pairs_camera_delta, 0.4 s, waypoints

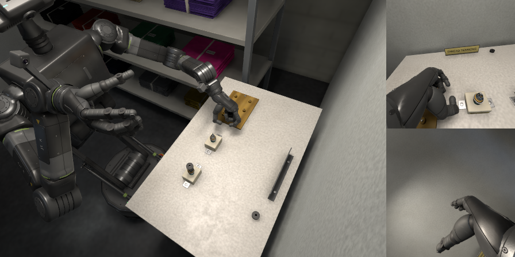R -118 -64 417, 95 -31 -4, 22 75 -62, 96, tips 15 -12 123, 21 106 124, 4 106 125, -13 107 122, -28 104 102. L 128 -9 901, -5 89 45, -95 -18 25, 15, tips 18 -26 106, 18 -68 107, 6 -44 74, -10 -40 66, -22 -39 60. Base. Camera 1652, -11 -58 -81

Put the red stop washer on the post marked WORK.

R: position x=+0 y=+0 z=+0 rotation rx=+0.0 ry=-0.1 rz=+0.0 | L: position x=+46 y=-29 z=+38 rotation rx=+19.7 ry=+2.5 rz=-6.5 grip=+1 thumb thumb_x=+0 thumb_y=+0 thumb_z=+0 index index_x=+0 index_y=+0 index_z=+0 middle middle_x=+0 middle_y=+0 middle_z=-1 ring ring_x=+0 ring_y=+0 ring_z=+0 little little_x=+0 little_y=+0 little_z=+0 | base forward=+0 left=+0 turn_left=+0.0
